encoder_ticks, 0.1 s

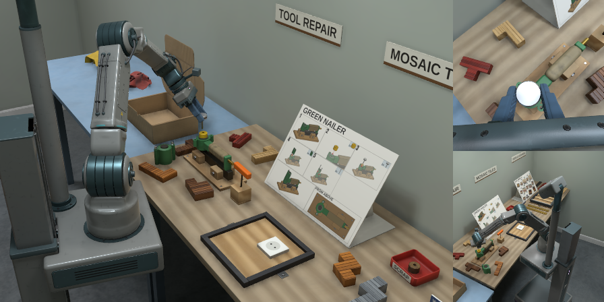R joints -74 37 -17 91 -31 56 105, 429 437 186, 51 -26 -82, -45 -90 0, 34. Torso joints 560. Base. Camera -5 -1241 980, 26 84 -48, 95 -30 0
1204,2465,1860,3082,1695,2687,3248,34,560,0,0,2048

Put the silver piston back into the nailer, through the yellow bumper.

1204,2478,1860,3082,1695,2681,3252,24,560,0,0,2048
